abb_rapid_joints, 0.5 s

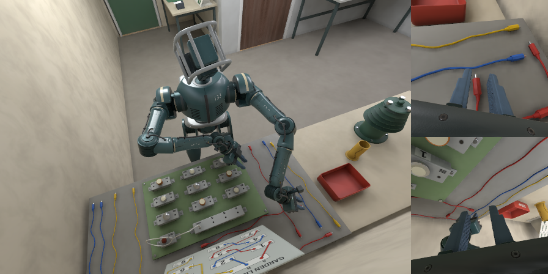R joints 102 13 -102 111 66 -46 51, 408 130 160, 32 57 -76, -87 49 0, 30. L joints 90 23 -122 59 61 -83 -60, 623 366 44, 20 73 -65, 96 -27 0, 25. Torso joints 370. Base. Camera 825 -59 1005, -60 2 -80, 16 98 -9
T_ROB_R: MoveAbsJ [101.6,13.4,-102.5,111.2,65.6,-46.2,51.2], vmax, fine, tool0;
T_ROB_R: g_MoveTo 30.3;
T_ROB_L: MoveAbsJ [89.6,23.4,-122.2,58.6,60.7,-83.1,-59.6], vmax, fine, tool0;
T_ROB_L: g_MoveTo 25.0;
Set_torso [370.2];
Set_base [0.0,0.0,0.0];

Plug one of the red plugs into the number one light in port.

T_ROB_L: MoveAbsJ [86.9,21.6,-122.0,55.8,60.1,-81.9,-59.0], vmax, fine, tool0;
T_ROB_L: g_MoveTo 33.0;
